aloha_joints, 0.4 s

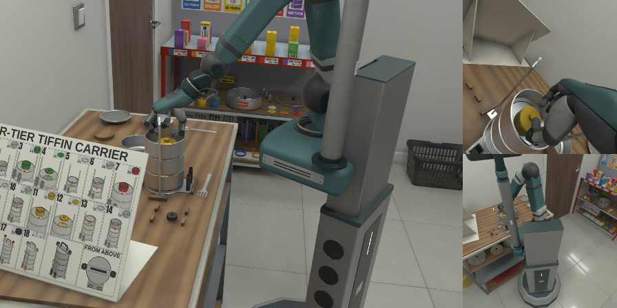R joints -45 4 139 -5 1, 361 319 1062, 6 7 -100, 72 69 9, 16, tips 17 24 107, 17 66 108, 6 44 74. Torso joints 701. Base. Camera -460 1215 1620, 50 -74 -45, -81 -58 6
[-0.779, 0.075, 2.421, -0.091, 0.023, 0.17, 0.017, 0.024, 0.107, 0.017, 0.066, 0.108, 0.006, 0.044, 0.074, 0.701, 0.000, 0.000, 0.000]

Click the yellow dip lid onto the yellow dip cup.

[-0.779, -0.014, 2.385, 0.034, 0.023, 0.13, 0.017, 0.027, 0.107, 0.017, 0.066, 0.108, 0.006, 0.044, 0.074, 0.701, 0.000, 0.000, 0.000]
